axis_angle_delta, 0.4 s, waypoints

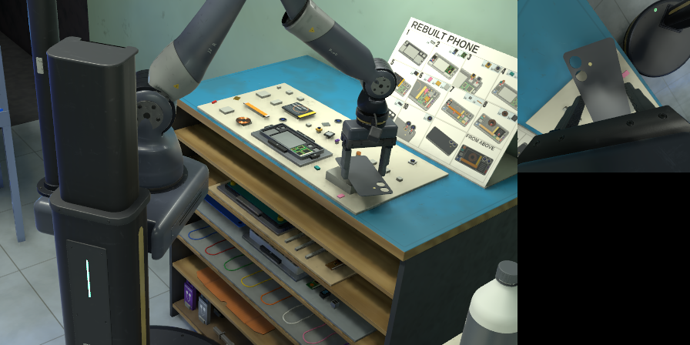R 226 -441 63, 0 0 -100, -51 86 0, 77. Base. Camera -1205 -588 879, 83 23 -51, 29 -95 6

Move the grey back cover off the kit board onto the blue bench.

position: -2.6 -4.9 0.0; rotation: 0.00 0.01 -1.00 28.5; gripper: 7.2
base: 0.0 0.0 0.0
